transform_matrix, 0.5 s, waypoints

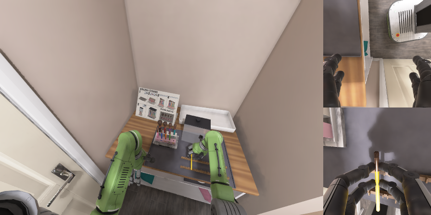R 509 -181 881, 11 28 -95, -12 -95 -30, 2, tips 19 -9 146, 18 9 146, -18 9 146, -18 -9 146. L 365 130 987, 3 -5 -100, -98 20 -4, 126, tips 18 74 147, 18 -74 147, -18 -74 147, -18 74 147. Base. Camera 118 5 1606, 78 5 -62, 6 -100 0
right matrix: 0.987 -0.118 0.112 0.509 -0.146 -0.948 0.284 -0.181 0.073 -0.296 -0.952 0.881; gripper: 0.002; thumb: 0.019 -0.009 0.146; index: 0.018 0.009 0.146; middle: -0.018 0.009 0.146; ring: -0.018 -0.009 0.146
left matrix: -0.203 -0.979 0.030 0.365 -0.978 0.201 -0.049 0.130 0.042 -0.039 -0.998 0.987; gripper: 0.126; thumb: 0.018 0.074 0.147; index: 0.018 -0.074 0.147; middle: -0.018 -0.074 0.147; ring: -0.018 0.074 0.147
base: 0.000 0.000 0.000

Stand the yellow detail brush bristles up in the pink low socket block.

right matrix: 0.802 0.169 0.574 0.569 -0.016 -0.953 0.303 -0.104 0.598 -0.252 -0.761 0.940; gripper: 0.000; thumb: 0.019 0.004 0.140; index: 0.018 -0.009 0.137; middle: -0.018 -0.008 0.137; ring: -0.018 0.009 0.137
left matrix: -0.203 -0.979 0.029 0.365 -0.978 0.201 -0.051 0.131 0.044 -0.039 -0.998 0.987
